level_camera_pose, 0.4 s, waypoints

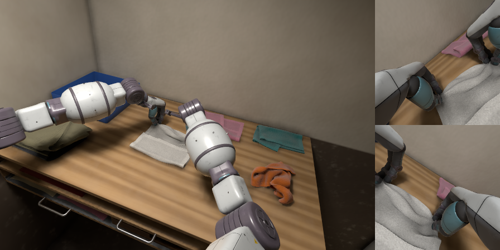R 82 659 810, 0 100 1, 41 -1 91, 0, tips 22 42 154, 29 63 155, 6 63 154. L -98 644 904, 4 100 6, -57 7 -82, 0, tips 21 -47 153, 30 -68 154, 7 -64 154. Base. Camera 683, 5 58 81, 100 -9 0
R520665453500600501541499591000t500500500i500500500m500500500 L476661476504600506443507418000t500500500i500500500m500500500 B500500500

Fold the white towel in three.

R520664451502600504541496591000t504537484i499475488m501487493 L475660475504600507444508417000t505467485i499519491m500511494
